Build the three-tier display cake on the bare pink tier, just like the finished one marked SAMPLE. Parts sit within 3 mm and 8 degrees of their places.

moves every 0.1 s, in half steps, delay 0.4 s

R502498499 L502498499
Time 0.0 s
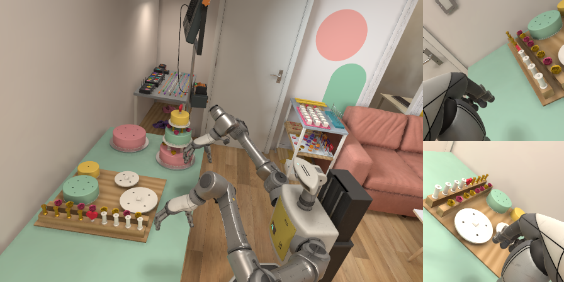C530 R509695533500600500401500490104t509490633i525612635m507613635r489613631e561682609 L491700436500600500599500510104t509510633i525388635m506387635r489387631e557684366

hold
Lr499511501
Lr499545493
Li501500500r500563468
Lr501553444
Lr502524450
Lr501505473
Lr500500492
Lt500498501i500501500r500500497
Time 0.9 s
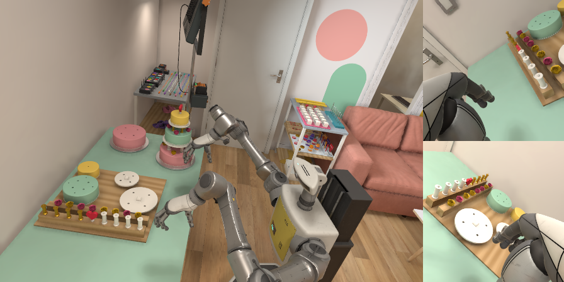C530 R509695533500600500401500490104t509490633i525612635m507613635r489613631e561682609 L491700436500600500599500510104t509510633i525388635m506387635r487444612e557684366

R507498499 L513500487t501494501i500504501m500504500r500500499
R513498500 L523500468500498500500t501491501i500507501m500507500
R520498499 L540500444500496500500t502490500i500510500m500510500
R523498500 L554502423500494500500t501493500i500511500m500511500
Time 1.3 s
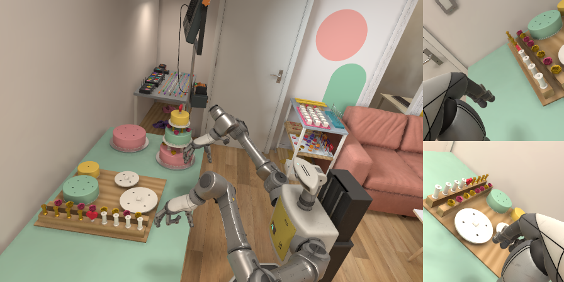C530 R509695533500600500401500490104t509490633i525612635m507613635r489613631e561682609 L491700436500600500599500510104t509510633i526388635m506387635r489457572e557684366

R526496500 L562502411500494500500i500509499m500511500
R530496502 L565502406500494500500t500498499i500509500m500511500
R534498504 L567502407500494500500t501494500i500510500m500511500
R538500503 L567502407500494497500t501491500i500511500m500511500
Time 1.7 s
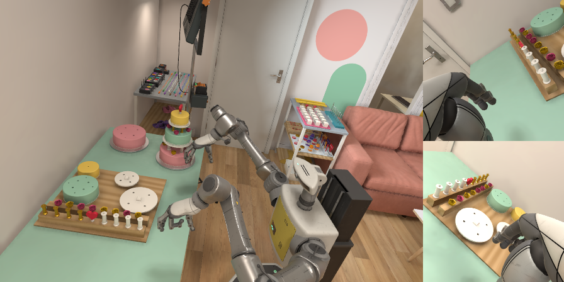C530 R511695533500600500401500490104t509490633i525612635m507613635r489613631e563682610 L497700428500600500599500512086t510499636i526398636m506396635r489457572e564685357

R541498503 L564502407500494497500t502490500i500511500m500511500
R542498504 L564502407499494498500t502490500i500505500m500505500e609498450
R541498503 L567502407500494500500t502490500i500505500m500505500
R539498504 L567502407500494500500t500499500i500501500m500501500
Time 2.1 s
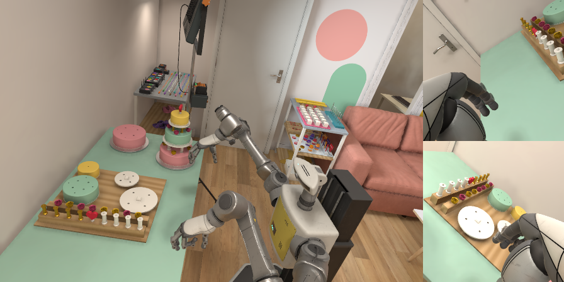C530 R517695534500600500401500490104t509490633i525612635m507613635r489613631e566682612 L510701410499600500599501516068t511494634i526410636m506410635r489457572e583687343

R535498502 L564504407499494498500t500491499i499508499m500507499r500500498
R531500503 L564502407499494498500t500499500i500502500m500501500r500499500
R527500504 L563502410499494498500t501496500m500501500r500499500
R524498504 L563502413500494500500t500493499i500502500m500503500
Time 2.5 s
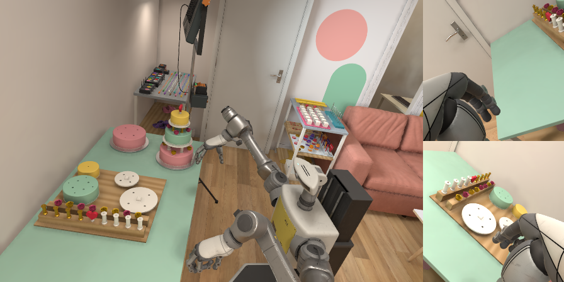C530 R525695535500600500401500490104t509490633i525612635m507613635r489613631e570681614 L523702391499600500598501520047t513482634i526419636m506419635r489457572e607687333

R520498502 L553502426500494500500t501481496i499509498m500509497r500500497
R516498500 L540500444t500499500i500500499m501500500r500501500
R510500502 L523500468t499506501i501496501m500496501
R504500502 L510500487499498498500m500494502
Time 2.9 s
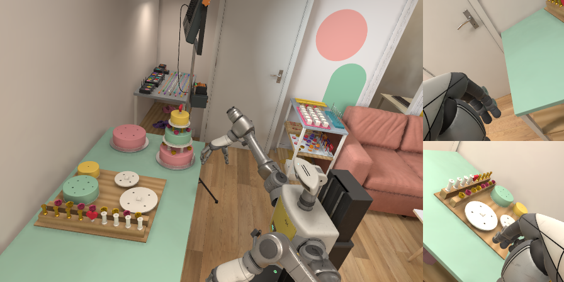C530 R531695535500600500401500490104t509490633i525612635m507613635r489613631e572681615 L536703372500600500597500524041t514479634i525422635m506422635r489456571e634686332

Li500497501
L501498502
hold
hold
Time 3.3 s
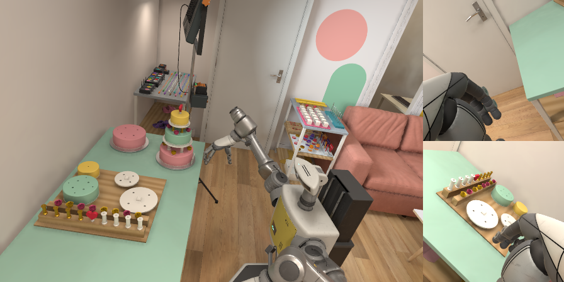C530 R534695535500600500401500490104t509490633i525612635m507613635r489613631e573681615 L543704361500600500596500526036t514475634i526423635m507423635r489457571e644685334

hold
R504498502 L504496502
hold
R504498502
hold
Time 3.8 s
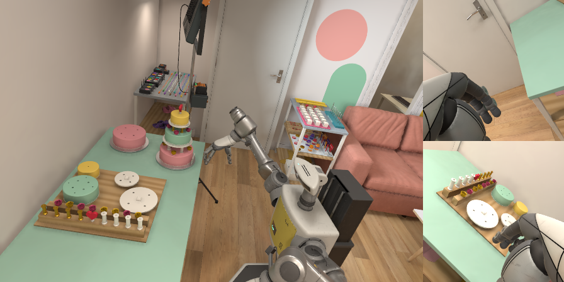C530 R534694535500600500401500490104t509490633i525612635m507613635r489613631e573681615 L543704361500600500596500527040t514477634i525421636m507422635r489457571e644685334

hold
R492494506497506497500
R482490512494512492500
R471488518490518488500
R465486523489522483500
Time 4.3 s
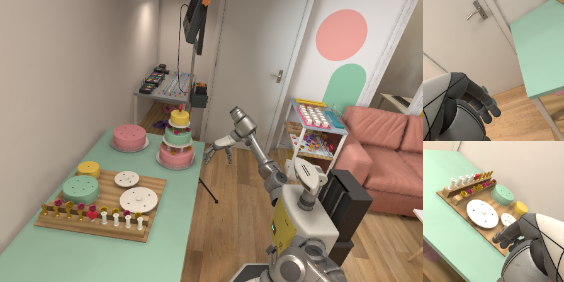C530 R534694535500600500401500490104t509490633i525612635m507613635r489613631e573681615 L544703361500600500596500527040t514477634i525421636m507422635r489457571e644685334

R462482526486526483500
R459482526485526484500
R462484526485526484500
R465486523486524486500
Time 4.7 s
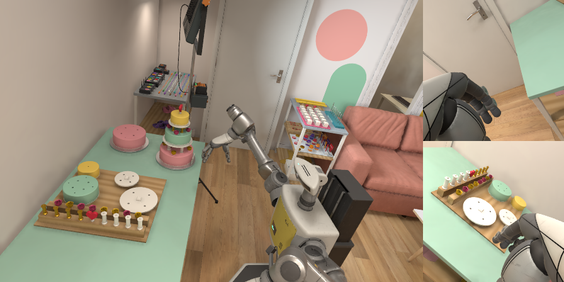C530 R530693538507600495400507499104t509490633i525612635m507613635r489613631e571681615 L543703361500600500596500527040t514477634i525421636m507422635r489457571e644685334

R474486519490520490500
R482490512493514495500
R492494506496508498500
hold
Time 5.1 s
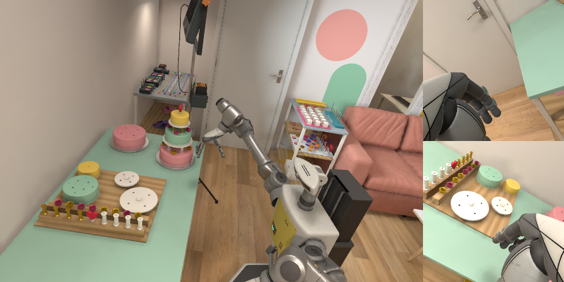C530 R522689542517597482403520516104t509490633i525612635m507613635r489613631e569682613 L543703361500600500596500527040t514477634i525421636m507422635r489457571e644685334

hold
Re504496502
L501496502
L501494502
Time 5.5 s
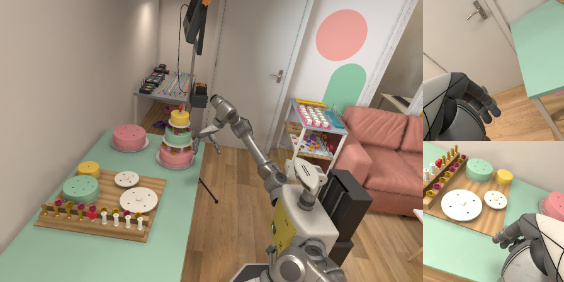C530 R518688544519595475406525523104t509490633i525612635m507613635r489613631e568682613 L543703361500600500596500527040t514477634i525421636m507422635r489457571e644685334

Re501496502 L503490500e496496498
R501500502e504492505 L503488500e499490498
Re505490506 L503484500e499484498
Re505488506 L501480502e497482500
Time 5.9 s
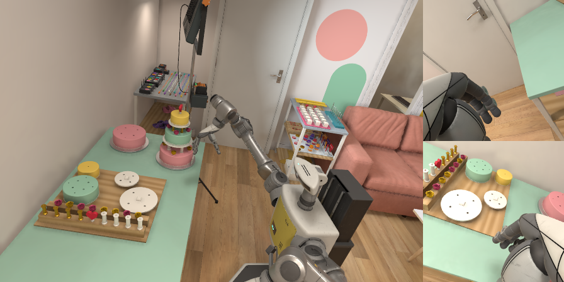C530 R518687544519595475406525523104t509490633i525612635m507613635r489613631e569681613 L543703362500600500596500527040t514477634i525421636m507422635r489457571e644684334

Re505486506 L501476502e497478500
Re505484506 L501474502e497476500
R503500500e506482508 L503472500e499472498
Re508480509 L503470500e499470498
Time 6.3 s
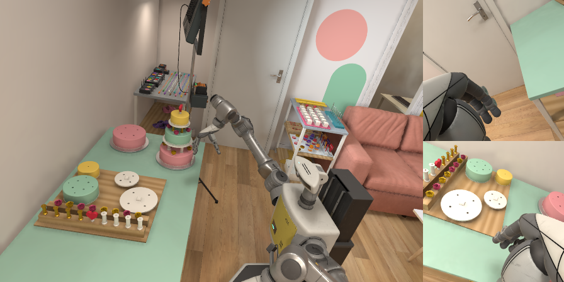C530 R518688544519595475406525523104t509490633i525612635m507613635r489613631e570679614 L544700361500600500596500527040t514477634i525421636m507422635r489457571e644682334

Re508478509 L503466500e499468498
Re508476509 L501462502e497466500
Re510474510 L501460502e497462500
Re510472510 L503458500e497462500
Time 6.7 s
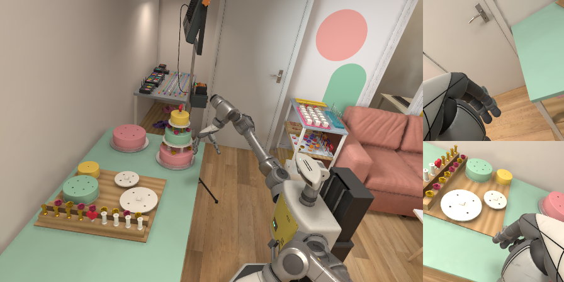C530 R518688544519595475406525523104t509490633i525612635m507613635r489613631e571675616 L543695362500600500596500527040t514477634i525421636m507422635r489457571e644676334

Re508472509 L503458500e496462498
Re508470509 L503456500e496460498
Re510468510 L501454502e496456498
Re510466510 L503452500e497456500
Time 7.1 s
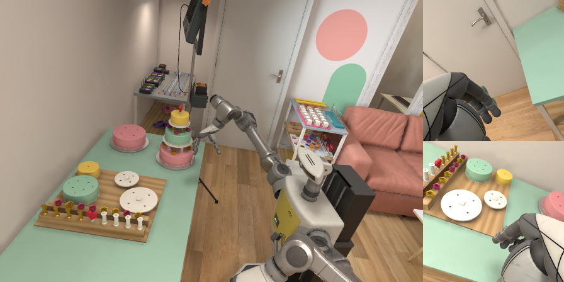C530 R518688544519595475406525523104t509490633i525612635m507613635r489613631e574670618 L543688362500600500596500527040t514477634i525421636m507422635r489457571e644668334

Re509466508 L503450500e496456498
Re509466508 L503450500e496456498
Re508466507 L501450502e494456499
Re507468505 L501452502e494458499
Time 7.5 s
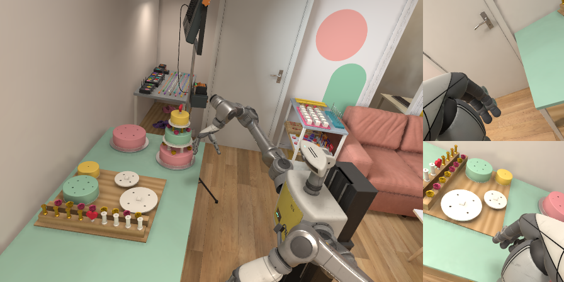C530 R518688544519595475406525523104t509490633i525612635m507613635r489613631e576663620 L543678362500600500596500527040t514477634i525421636m507422635r489457571e644659334

Re505468506 L501456502e496460498
Re505466506 L503454500e497458500
Re504466505 L503456500e499458498
Re504466505 L503456500e497458500
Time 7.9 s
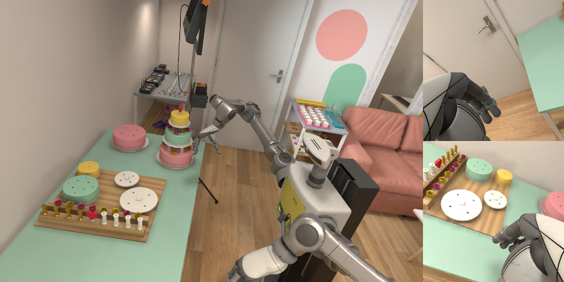C530 R518688544519595475406525523104t509490633i525612635m507613635r489613631e578656622 L544668362500600500596500527040t514477634i525421636m507422635r489457571e643650334

Re503466503 L501454502e496458498
Re501466504 L501456502e497458500
Re500468503 L503456500e497458500
Re500468503 L503458500e499458498
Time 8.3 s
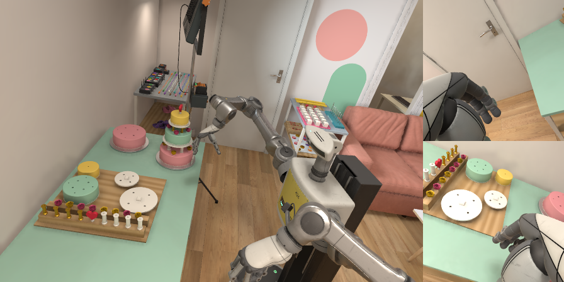C530 R518688544519595475406525523104t509490633i525612635m507613635r489613631e579649623 L544659361500600500596500527040t514477634i525421636m507422635r489457571e643642334

Re500466503 L503458500e500458500
Re498468501 L503460500e499458498
Re497468503 L503460500e500458500
Re496468501 L501462502e500458500
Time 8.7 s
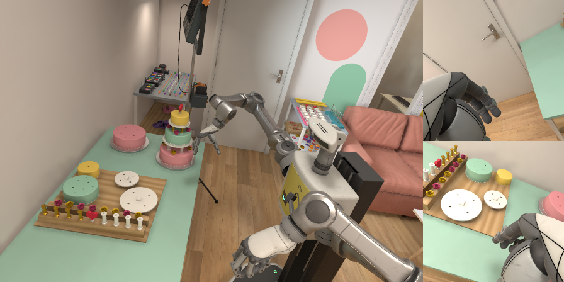C530 R518688544519595475406525523104t509490633i525612635m507613635r489613631e580642624 L543650362500600500596500527040t514477634i525421636m507422635r489457571e643633334

Re496470501 L503466500e500460500
Re496474501 L503468500e500466500
R503496500e496480501 L503470500e499470498
Re496484501 L503474500e497476500
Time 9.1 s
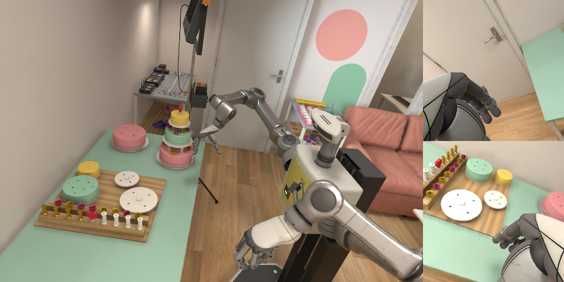C530 R518688544519595475406525523104t509490633i525612635m507613635r489613631e580635624 L543642362500600500596500527040t514477634i525421636m507422635r489457571e644624334

Re496484501 L503476500e497480500
Re496488498 L503480500e496484498
L503482500e496486498
L503486500e496488498
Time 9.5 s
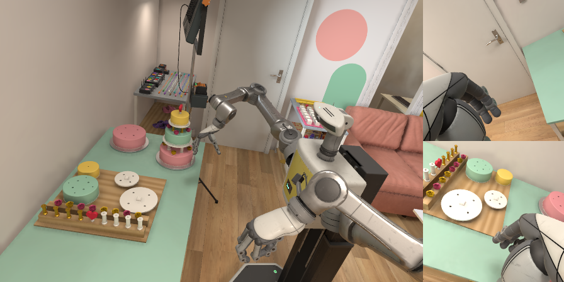C530 R518688544519595475406525523104t509490633i525612635m507613635r489613631e580631625 L543636362500600500596500527040t514477634i525421636m507422635r489457571e644617334

L503490500e497492500
hold
hold
L501496502
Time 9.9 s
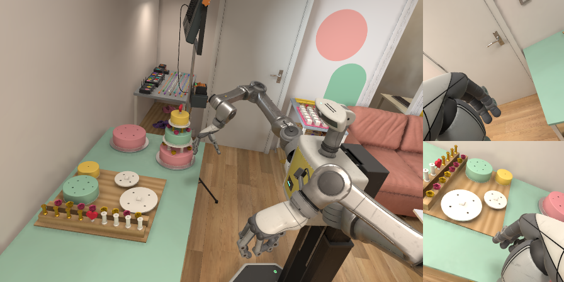C530 R518688544519595475406525523104t509490633i525612635m507613635r489613631e579628625 L543633361500600500596500527040t514477634i525421636m507422635r489457571e644614334

hold
hold
hold
B501499498
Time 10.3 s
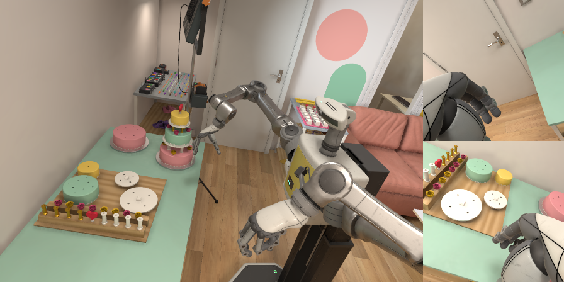C530 R518688544519595475406525523104t509490633i525612635m507613635r489613631e579628625 L543632361500600500596500527040t514477634i525421636m507422635r489457571e644614334

B505495491
B512490481
B519483470
L495498509 B525477459
B531471449
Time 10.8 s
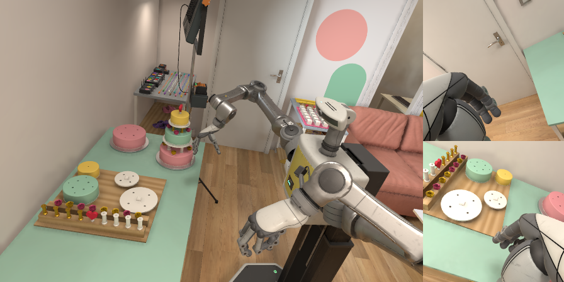C530 R518687545519595475406525524104t509490633i525612635m507613635r489613631e580628626 L543632362500600500596500527040t514477634i525421636m507422635r489457571e642614334

B536467441
B540462434
B543458427
B546455421
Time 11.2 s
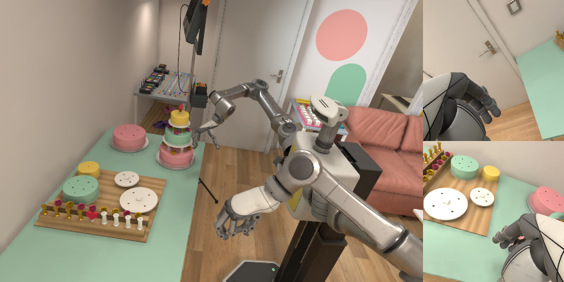C530 R516688563517595474409525532104t509490633i525612635m507613635r489613631e586628640 L523632379500600500598500517040t514477634i525421636m507422635r489457571e615614343

B547453418
B549452416
B549451416
B548452417
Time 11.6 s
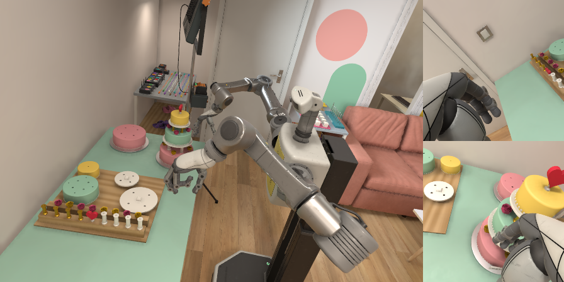C530 R516687601511595471417525549104t509490633i525612635m507613635r489613631e601628664 L487632419500600500600500498040t514477634i525421636m507422635r489457571e569614368

B547453419
B544457424
B542460429
B538464436
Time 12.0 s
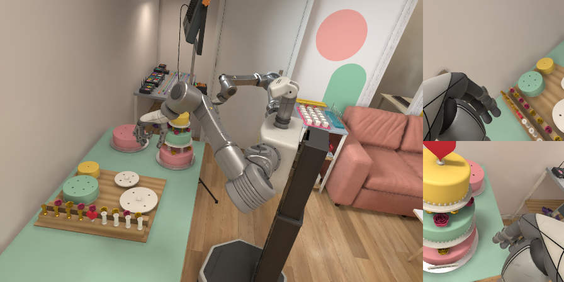C530 R527688647504595469431525568104t509490633i525612635m507613635r489613631e624628688 L455632477500600500597500474040t514477634i525421636m507422635r489457571e523614408

B534468444
B528474453
B522480464
B515486474
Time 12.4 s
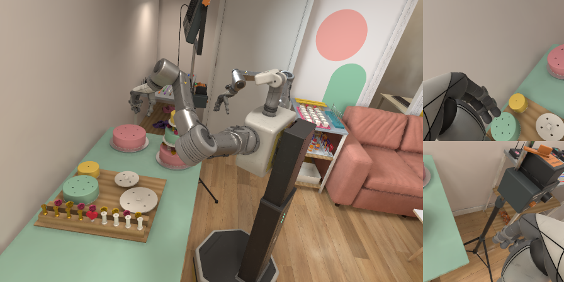C530 R546688685497595469447525581104t509490633i525612635m507613635r489613631e649628703 L440632534500600499589500454040t514477634i525421636m507422635r489457571e492614449

B508492486
hold
hold
hold
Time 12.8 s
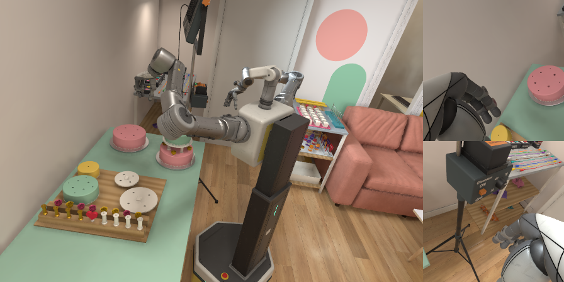C530 R561688705493595469457525587104t509490633i525612635m507613635r489613631e663628709 L437632569500600499582500443040t514477634i525421636m507422635r489457571e479614474

hold
hold
hold
hold
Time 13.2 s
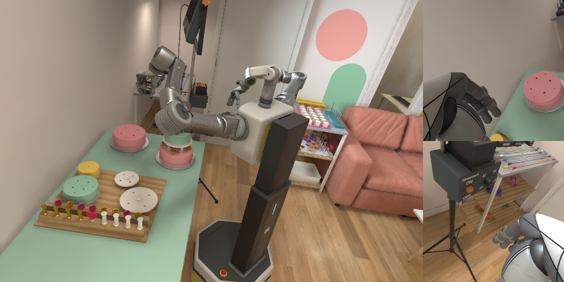C530 R563687707493595470459525588104t509490633i525612635m507613635r489613631e664628710 L437632572500600500582500442040t514477634i525421636m507422635r489457571e478614476

hold
hold
hold
R503490500505496503500
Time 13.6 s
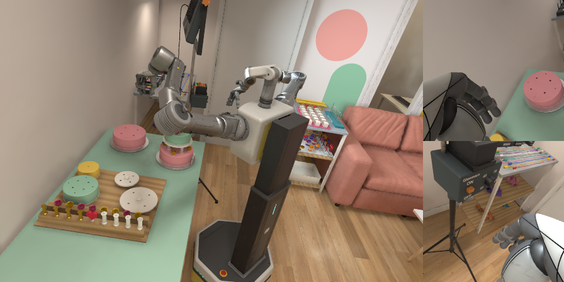C530 R562688707493595470459525588104t509490633i525612635m507613635r489613631e664628710 L436632573500600500582500442040t514477634i525421636m507422635r489457571e478614477

R504478502513492507500
R504464502522488511500
R505456503527486514500
R507452505529484517500
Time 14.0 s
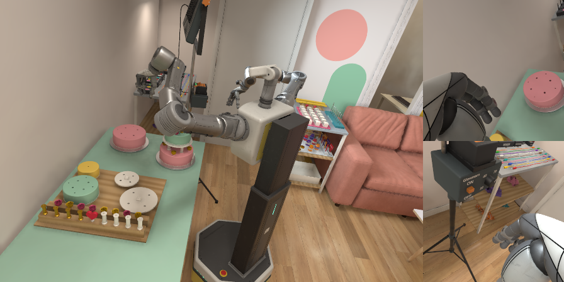C530 R562687707493595470459525588104t509490633i525612635m507613635r489613631e664628709 L436632572500600500582500442040t514477634i525421636m507422635r489457571e478614476

R508452504529482517500
R507452505528482519500
R508454507528482521500
R508454507528482521500
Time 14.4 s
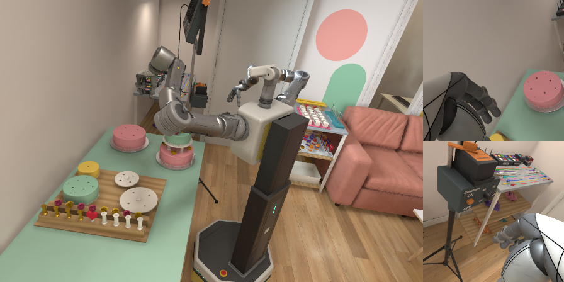C530 R563680709487598484450507586104t509490633i525612635m507613635r489613631e671623704 L436632572500600500582500442040t514477634i525421636m507422635r489457571e478614476

R508452507526482523500
R508454507526484523500
R509454508525484524500
R508454507523482525500
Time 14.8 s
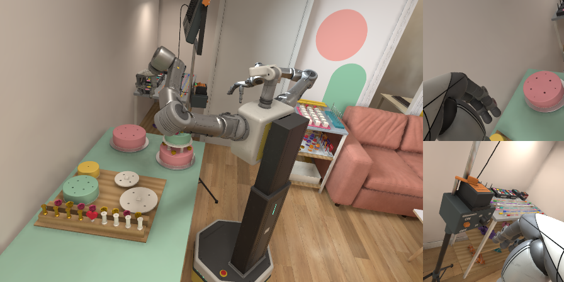C530 R563671711474597502440482578104t509490633i525612635m507613635r489613631e680618695 L436632572500600500582500442040t514477634i525421636m507422635r489457571e478614477

R508456507523482525500
R509456508523482525500
R509456508521484526500
R509454511521484529500
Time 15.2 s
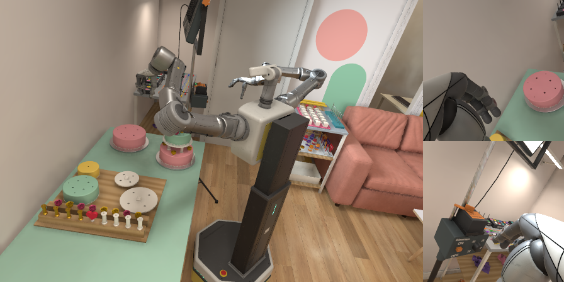C530 R564661713458589515436459564104t509490633i525612635m507613635r489613631e688613683 L436632572500600500582500442040t514477634i525421636m507422635r489457571e478614477

R508456509520482528500
R508458509519482526500
R510460510517484527500
R508466507513488523500
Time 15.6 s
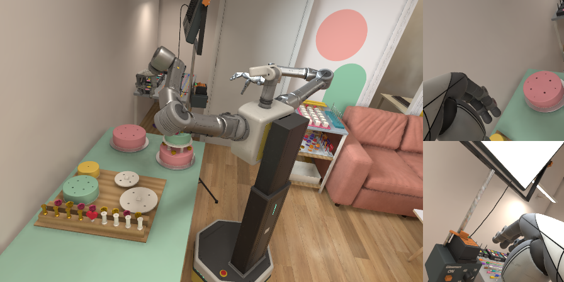C530 R565651715440577522438438548104t509490633i525612635m507613635r489613631e694611674 L436632572500600500582500442040t514477634i525421636m507422635r489457571e478614477

R504476505510492515500
hold
R502494499503500503500
hold
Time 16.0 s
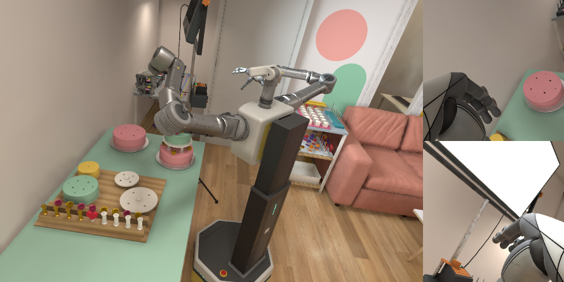C530 R565642717424561523447422532104t509490633i525612635m507613635r489613631e699621673 L436632572500600500582500442040t514477634i525421636m507422635r489457571e478614477

hold
R502500499500500500500
L499498498
L493496498501500504500
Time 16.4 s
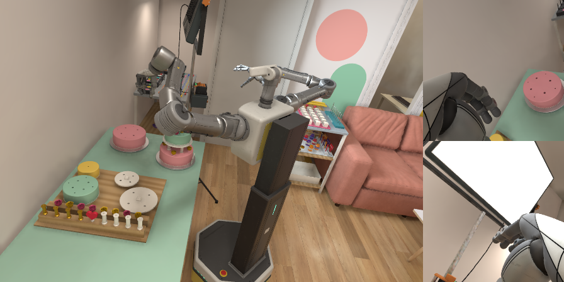C530 R565640718421556523450418528104t509490633i525612635m507613635r489613631e699625674 L436632572500600500582500442040t514477634i525421636m507422635r489457571e478614477

R502498499 L485492497500502510500
L475488497501502517500
L466484496500504523500
L458480496499506527500
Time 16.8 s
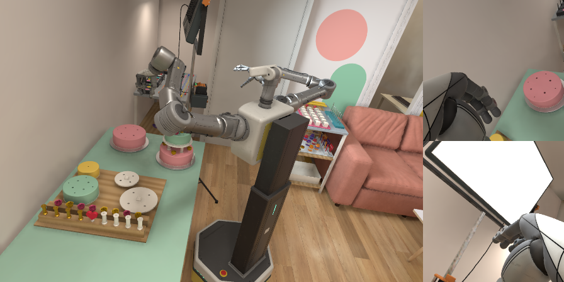C530 R565640718421556523450418528104t509490633i525612635m507613635r489613631e699625674 L436632572500600500582500442040t514477634i525421636m507422635r489457571e478614477

L452474495498506532500
L447470494496508539500
L444464491494510546500
L443458490489512550500
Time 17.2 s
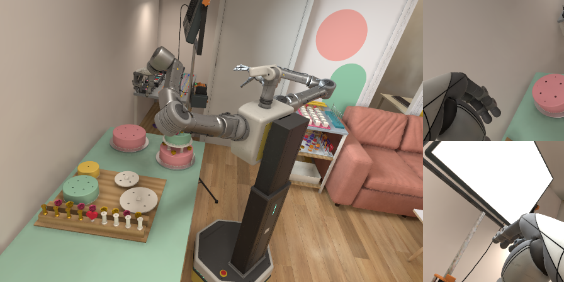C530 R565640718421556523450418528104t509490633i525612635m507613635r489613631e699625674 L430629572487599500580510440040t514477634i525421636m507422635r489457571e479614476

L446452490486514555500
L448448490479518560500
L455444492472520564500
L465442498465520567500
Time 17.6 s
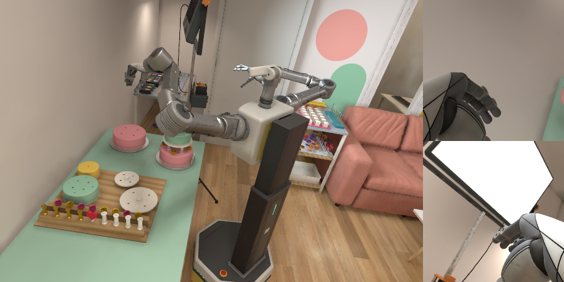C530 R565640718421556523450418528104t509490633i525612635m507613635r489613631e699625674 L417622571460592498570529435040t514477634i525421636m507422635r489457571e480613475

L475444505460522571500
L489450512451526573500
L499460518441528573500e522486492
L512474524434528574500e522484495
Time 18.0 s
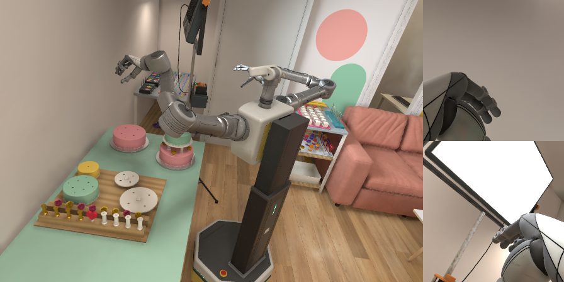C530 R565640718421556523450418528104t509490633i525612635m507613635r489613631e699625674 L405611569425566491546541421040t514477634i525421636m507422635r489457571e483612473

L520494530427528575500e519486495
L526516535418528574500e517486496
L528544534410528570500e516486497
L530572530403528568500e516486497
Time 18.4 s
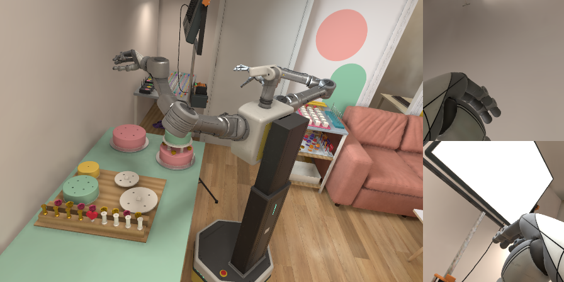C530 R565640718421556523450418528104t509490633i525612635m507613635r489613631e699625674 L401599572402517492512522403040t514477634i525421636m507422635r489457571e487610472

L529598523398528567500e516484500
L527626511391528565500
L523648494390530561500
L524664475388532555500
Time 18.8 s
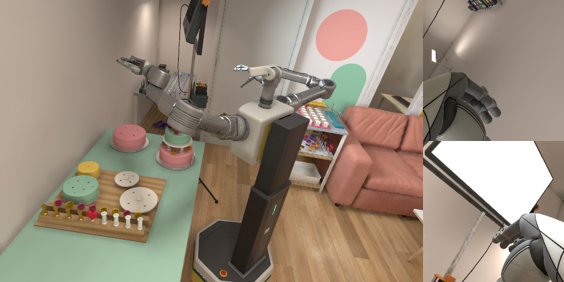C530 R565640718421556523450418528104t509490633i525612635m507613635r489613631e699625674 L407602581407468516496464407040t514477634i525421636m507422635r489457571e491607471

L523674453387536551500
L523678430389538544500
L523676407389540538500e509480508
L523668386391540531500e510476512
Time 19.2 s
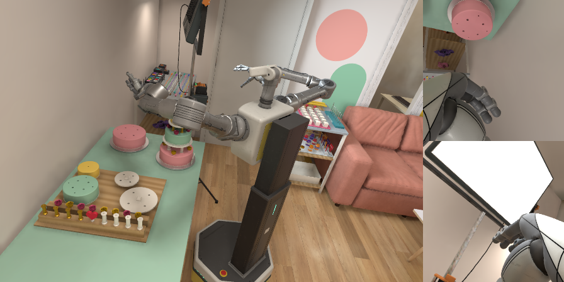C530 R565640718421556523450418528104t509490633i525612635m507613635r489613631e699625674 L413629584433461564512410458040t514477634i525421636m507422635r489457571e493604472

L523656366392540526500e510476512
L523638353398540521500e507480512
L521616344405538516500e506482511
L519596343408536510500e503484510
